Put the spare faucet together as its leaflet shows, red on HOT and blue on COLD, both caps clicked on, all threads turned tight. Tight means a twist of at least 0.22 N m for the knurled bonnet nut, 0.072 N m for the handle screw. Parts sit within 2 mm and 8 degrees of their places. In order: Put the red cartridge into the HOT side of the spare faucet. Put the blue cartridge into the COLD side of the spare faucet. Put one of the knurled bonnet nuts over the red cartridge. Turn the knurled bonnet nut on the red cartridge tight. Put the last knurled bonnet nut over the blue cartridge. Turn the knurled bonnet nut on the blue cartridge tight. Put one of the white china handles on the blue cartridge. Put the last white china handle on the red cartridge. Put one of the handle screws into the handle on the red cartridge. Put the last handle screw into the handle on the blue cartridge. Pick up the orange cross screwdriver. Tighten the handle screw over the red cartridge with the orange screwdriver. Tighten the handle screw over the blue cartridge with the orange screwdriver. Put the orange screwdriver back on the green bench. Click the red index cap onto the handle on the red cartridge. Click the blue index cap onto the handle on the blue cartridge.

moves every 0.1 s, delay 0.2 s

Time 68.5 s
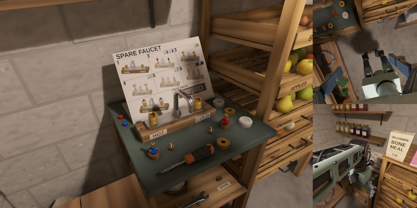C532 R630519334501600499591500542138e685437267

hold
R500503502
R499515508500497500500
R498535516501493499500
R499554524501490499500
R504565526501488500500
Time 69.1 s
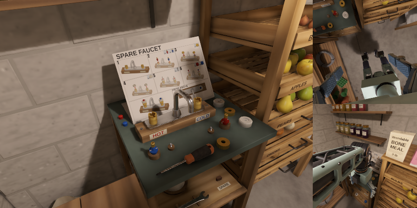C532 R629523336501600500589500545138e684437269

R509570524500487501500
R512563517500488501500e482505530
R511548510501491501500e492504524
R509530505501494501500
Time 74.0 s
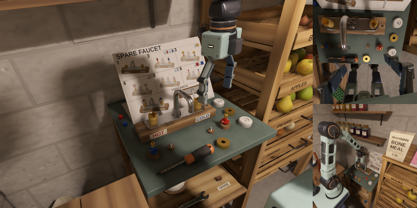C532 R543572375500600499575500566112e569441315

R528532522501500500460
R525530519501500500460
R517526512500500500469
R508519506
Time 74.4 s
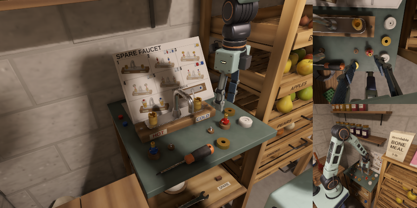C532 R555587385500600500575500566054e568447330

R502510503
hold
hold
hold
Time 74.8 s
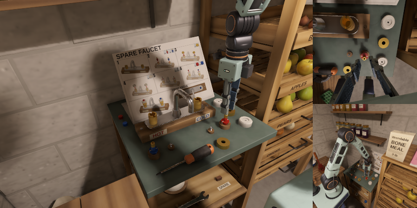C532 R559594388500600499575501566030e568452339

R499510500
R498519500
R498519500
R499514500
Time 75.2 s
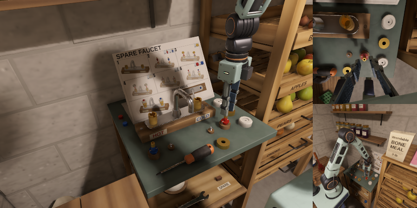C532 R559597388500600500575500566030e568452340

R500509500501500500500
R500505500
hold
R500500500
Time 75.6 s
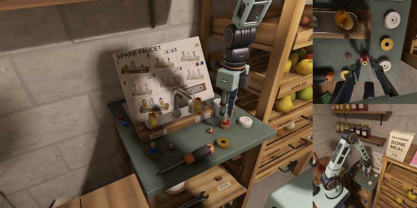C532 R558602388500600500575500566030e566456344

R500500500500500500470
hold
hold
hold
hold
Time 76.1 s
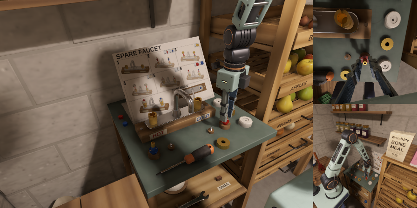C532 R558602388500600500575500566019e566456344

hold
hold
hold
R500488500
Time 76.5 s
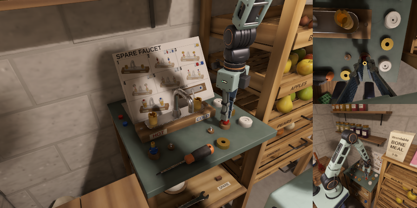C532 R558602388500600500575500566012e566456344

R499475500
R497466499500505500500
R493460500500511500500
R486455500499516500500
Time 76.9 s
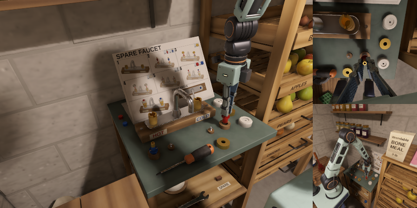C532 R558595388500600500576500565012e567453341

R481453500499520500500
R477454500499523500500
R474454501500525500500
R471458501500527500500
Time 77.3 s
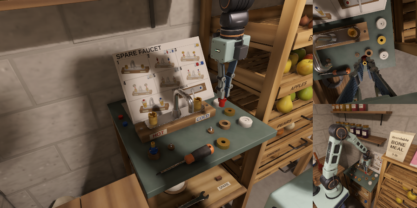C532 R551575388500600500590500543012e567446327

R467461501499528501500
R462465501499528501500
R457471502500528500500
R452481502500528500500
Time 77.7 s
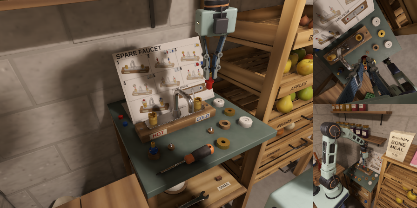C532 R538557388500600500600500504012e566442318

R450492502500527501500
R450505502500527501500
R452517501500526501500
R455527501500525501500
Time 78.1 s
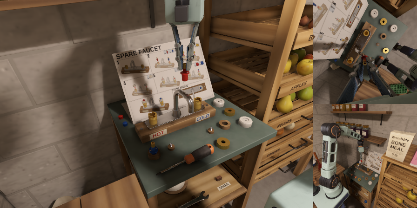C532 R517550389501600500593499463012e559444318

R460534502500523501500
R467538502500519501500
R473540501501516501500
R483532500501509501500
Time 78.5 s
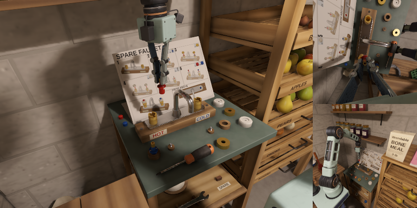C532 R498563389501600499574499432012e545451325

R492522500
R497512500
R499503501500500501500
hold
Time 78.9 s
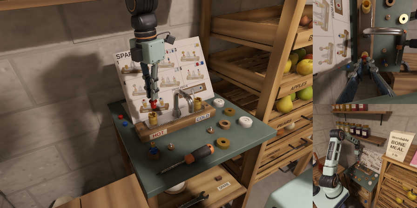C532 R492575389501600500565499424012e536458329

hold
R498506497
R496511495
R496512496
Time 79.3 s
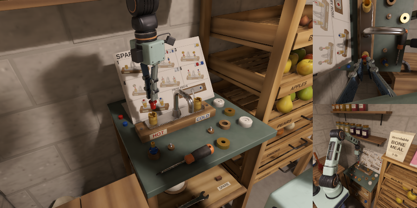C532 R491576389500600500565500424012e536458329

R498509498
R499506500
R500503500
hold
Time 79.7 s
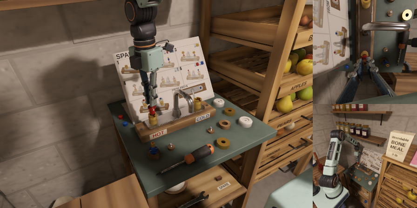C532 R490580387500600500565500424012e534460330

hold
R500500500
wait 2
R500502501
R500504501
R500506501
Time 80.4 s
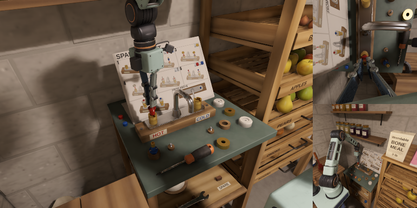C532 R490581387500600500565500424012e534460330

R500506500
R500505500
R500504500
R500505500
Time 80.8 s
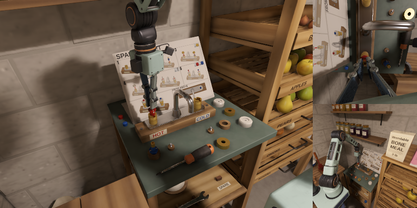C532 R490583388500600500565500424012e533461331

R500505500
R500505500
R500505500
R500506500
